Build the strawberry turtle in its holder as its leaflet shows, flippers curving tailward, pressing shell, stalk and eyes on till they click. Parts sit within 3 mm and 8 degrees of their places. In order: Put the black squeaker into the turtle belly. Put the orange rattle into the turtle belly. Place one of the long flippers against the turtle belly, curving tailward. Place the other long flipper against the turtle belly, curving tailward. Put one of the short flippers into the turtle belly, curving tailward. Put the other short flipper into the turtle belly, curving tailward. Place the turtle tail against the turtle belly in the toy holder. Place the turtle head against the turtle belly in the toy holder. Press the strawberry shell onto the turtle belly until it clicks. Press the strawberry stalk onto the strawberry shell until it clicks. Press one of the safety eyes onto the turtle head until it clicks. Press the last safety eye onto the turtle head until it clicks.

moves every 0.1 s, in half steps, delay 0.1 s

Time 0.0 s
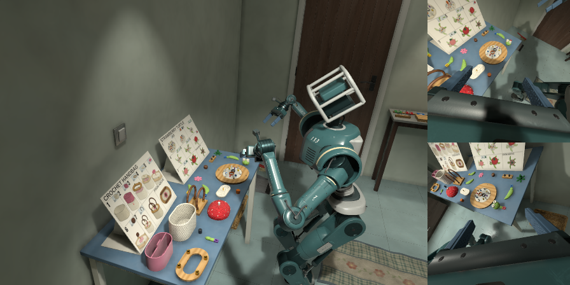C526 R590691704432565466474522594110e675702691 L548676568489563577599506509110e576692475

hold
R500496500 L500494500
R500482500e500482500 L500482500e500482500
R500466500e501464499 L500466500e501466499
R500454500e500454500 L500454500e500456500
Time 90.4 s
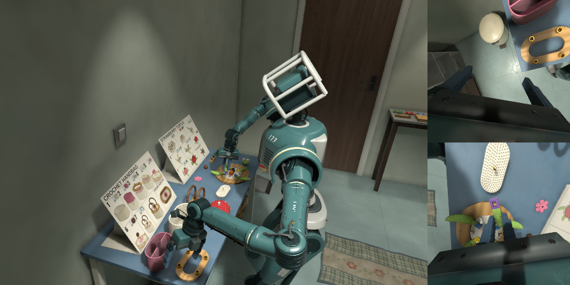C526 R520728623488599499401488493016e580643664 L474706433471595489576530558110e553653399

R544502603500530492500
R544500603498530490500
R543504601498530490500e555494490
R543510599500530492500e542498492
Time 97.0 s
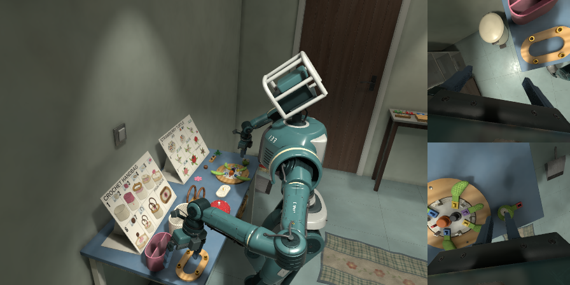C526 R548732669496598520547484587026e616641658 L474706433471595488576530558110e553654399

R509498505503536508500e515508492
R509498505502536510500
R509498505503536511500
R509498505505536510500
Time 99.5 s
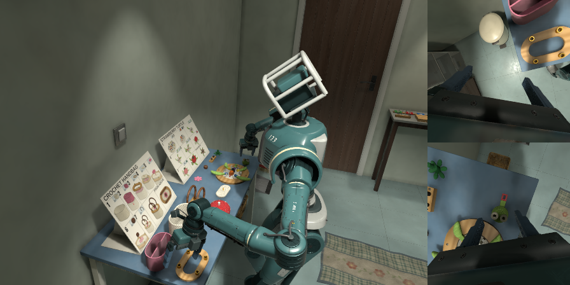C526 R554733674495595530599500517067e623646653 L474706433471595488576530558110e553653399

R500502500
R499508501
R500520503
R502532504499498501500e482492511
R502540504e471486517
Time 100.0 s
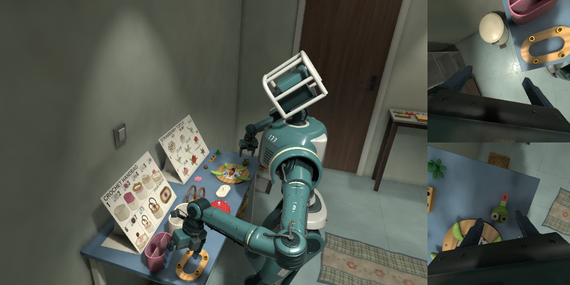C526 R553734674495595530598500517069e622646654 L474706433471595488576530558110e553653399

R500542500e461480522
R500536500e461486519
R500530500e467488516
R500522500e474494511
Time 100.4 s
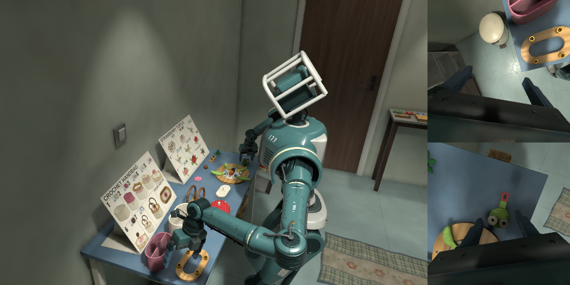C526 R554743674494595530598500518069e615643658 L474706433471595488576530558110e553653399

R500516500e479496508
R500508500e487496505
hold
hold
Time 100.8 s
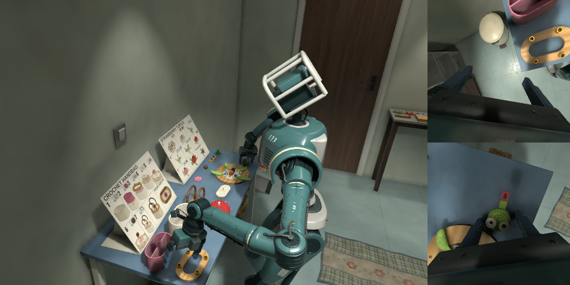C526 R554747674494595530598500518069e610641660 L474706433471595488576530558110e553653399

R500500500
hold
R500500500501500501460
R500500500501500501460
R500500500500500500460
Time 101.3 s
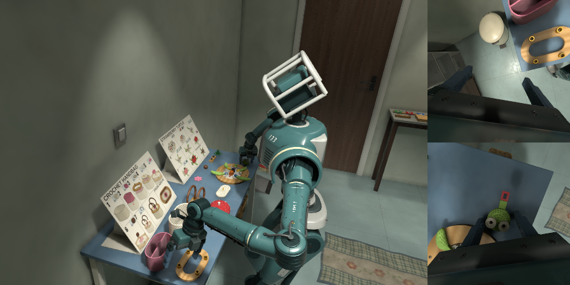C526 R554747674494595530598501518065e610641660 L474706433471595488576530558110e553653399

R500500500500500500460
R499500501500500500460
R500500500500500500490
R500500500500500500490
R500500500500500500490
hold
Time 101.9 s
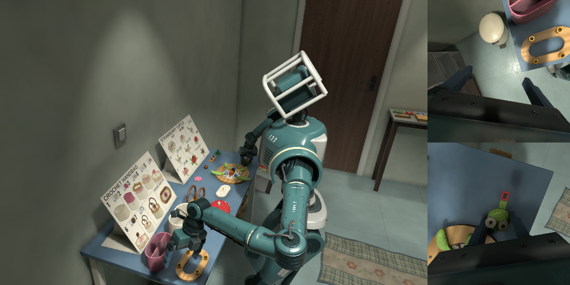C526 R554747674494595530598501518047e610641660 L474706433471595488576530558110e553653399

hold
R500492500
R500480500e507490498
R501458499e521482492 Le501498499
R500434497e539480481
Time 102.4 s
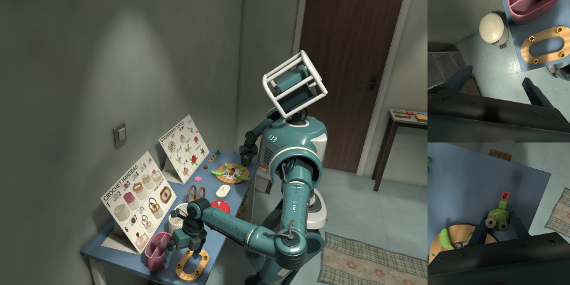C526 R554744674494595530598501518047e611640660 L474706433471595488576530558110e553653399

R491422483e543490480
R475424459
R457444434500502500500
R447470416
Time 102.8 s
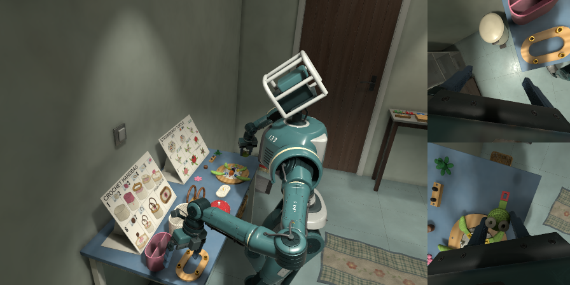C526 R550729668494595530598501518047e619637656 L474706433471595488576530558110e553653399

R443490408500502500500
R442498404500504500500
R442502404
R440502402499502499500
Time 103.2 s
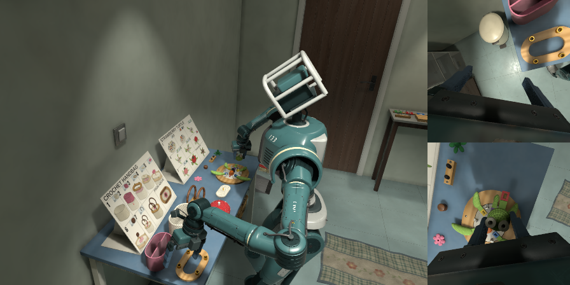C526 R540726651494595531599501516047e605640662 L474706433471595488576530558110e553653399

R443504405499502499500
R443506405
R448516415499502501500
R459532430e387516478
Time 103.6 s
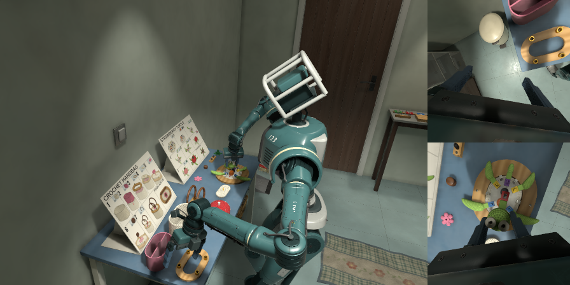C526 R527727628495595531599500514047e577644664 L474706433471595488576530558110e553653399

R472544453e418516480
R486550479500500500500
R498546496
R501532501
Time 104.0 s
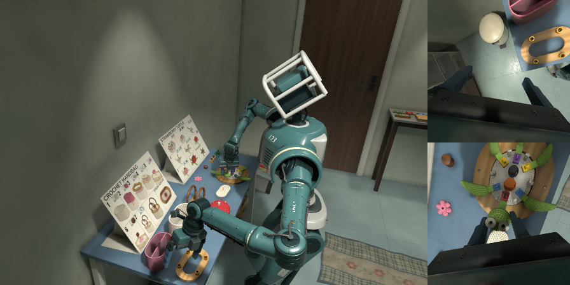C526 R522737620496595531599500513047e559648660 L474706433471595488576530558110e553653399

R500516500
hold
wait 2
R501502501
R506504503
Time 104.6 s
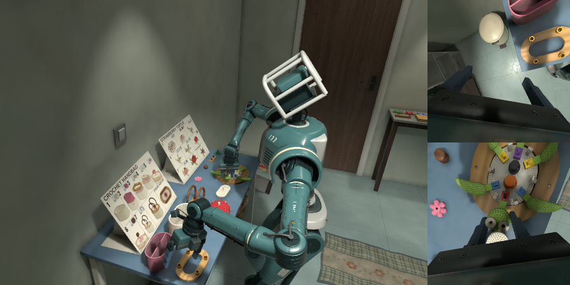C526 R522740620496595531599500514047e558650659 L474706433471595488576530558110e553653399

R506506503
R503508503
R501508501
R500508500
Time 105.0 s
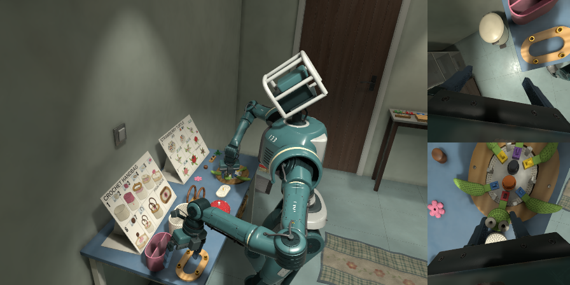C526 R523741621495595530599500514047e558650660 L474706433471595488576530558110e553653399

R500508500
R500510500
R500510500
R500508500
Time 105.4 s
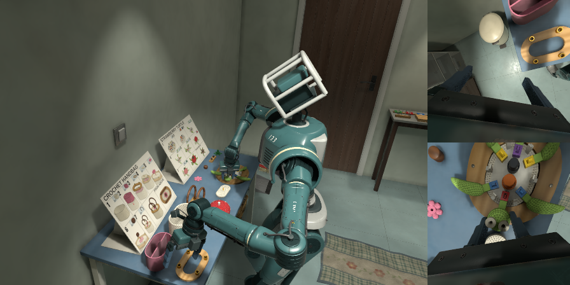C526 R523743621496595531599500513047e558651659 L474706433471595488576530558110e553653399

R500506500
hold
hold
R500502500500500500515
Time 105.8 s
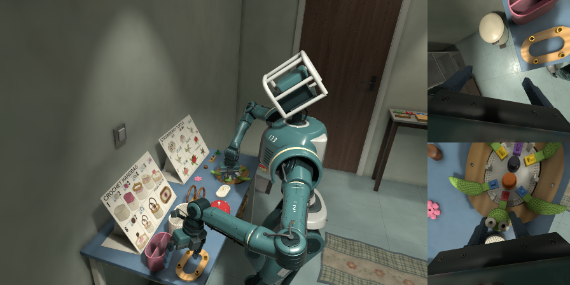C526 R523744621495595531599500513047e557651659 L474706433471595488576530558110e553653399

hold
hold
hold
hold
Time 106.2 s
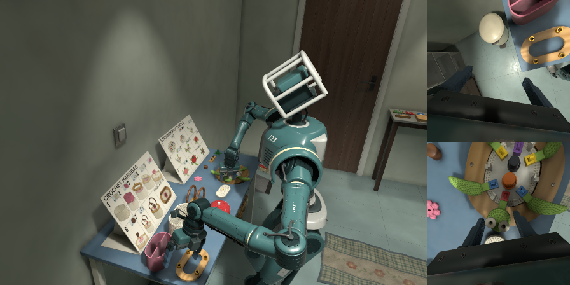C526 R523744621495595531599500513062e557651659 L474706433471595488576530558110e553653399

hold
R500498500
R500486500
R500470497
R497452486499494499500
R493438472499488499500
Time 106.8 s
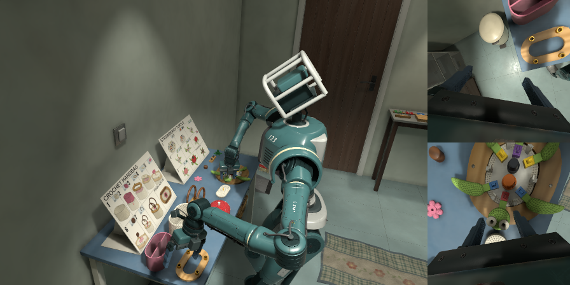C526 R523741620495595531599500514062e558650659 L474706433471595488576530558110e553653399

R489448450497478497500e474484493
R485468430496468496500e450494481
R481484420496462496500e438504473
R481490420496462499500e436508466
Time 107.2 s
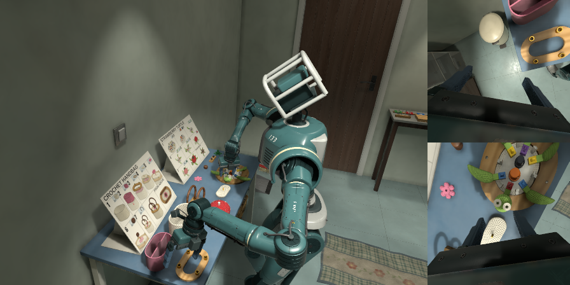C526 R521732612493596528597500526062e554648658 L474706433471595488576530558110e553653399

R482490419496462499500e433504461
R484490420496462499500e436502458
R482490419497462500500
R482492419497462500500
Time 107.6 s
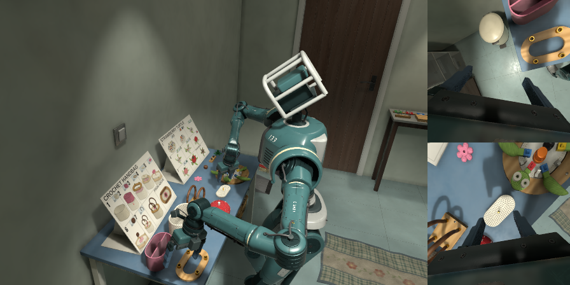C526 R517729595487597523585499552062e539649650 L474706433471595488576530558110e553653399

R482492419500462500500
R482490419500462500500
R482490419499462501500e446496440
R482490422499464501500
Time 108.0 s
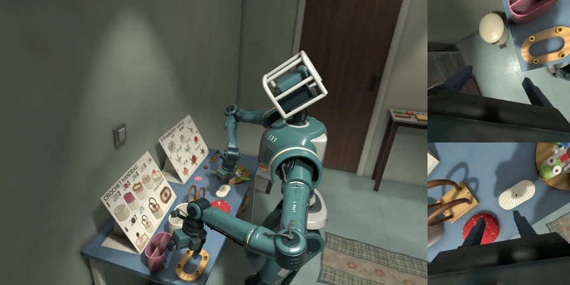C526 R513727576481597517565499576062e527650638 L474706433471595488576530558110e553653399

R484492429500466503500
R487494437500470503500
R489498447500476503500
R491502459500480503500
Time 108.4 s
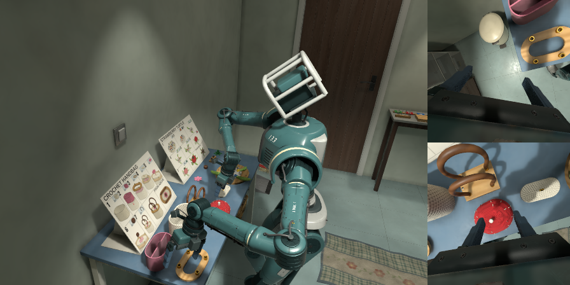C526 R510725560476596512543500590062e517650626 L474706433471595488576530558110e553653399

R495510476500488500500
R498514490
R500510497
R500504500
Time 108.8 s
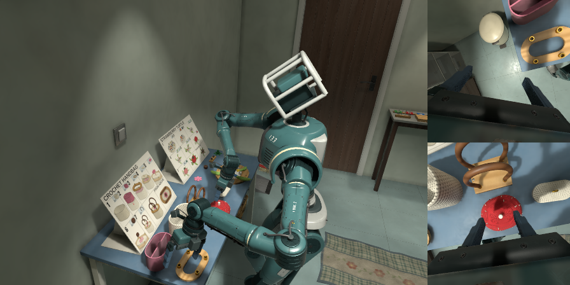C526 R509727554475596510535500594062e515651621 L474706433471595488576530558110e553653399

hold
hold
R501506501500498500471
R504516501e498500496
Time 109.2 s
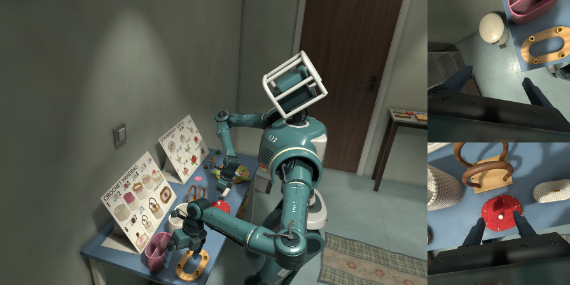C526 R509727554474596509534500594062e515652621 L474706433471595488576530558110e553653399

R506528503e500510494
R504536501500500503500
R504536501
R503532500
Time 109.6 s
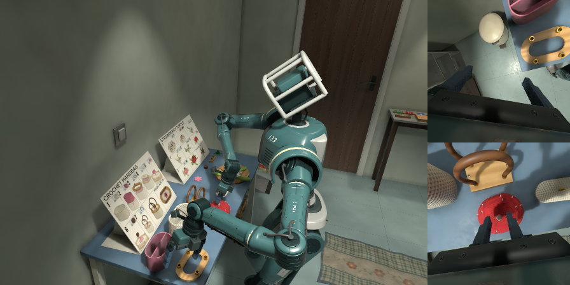C526 R510734555473596509534500594033e515654620 L474706433471595488576530558110e553653399

R500522500
R500514500
hold
hold
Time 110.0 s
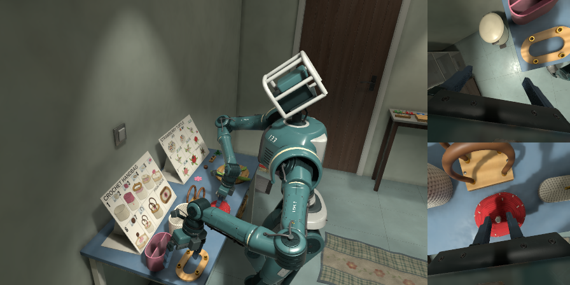C526 R510738555473596509534500594033e516657620 L474706433471595488576530558110e553653399

hold
R500500500500500500467
hold
hold
hold
